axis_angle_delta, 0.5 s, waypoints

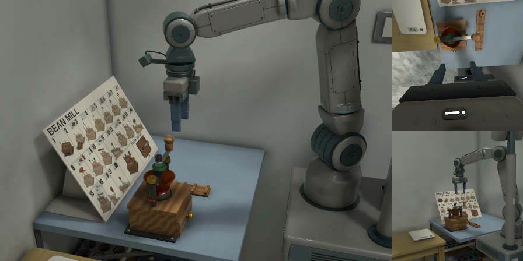R 451 167 302, 0 0 -100, 1 -100 0, 60. Camera 169 1090 767, 23 -86 -46, -97 -26 1

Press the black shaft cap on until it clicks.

done
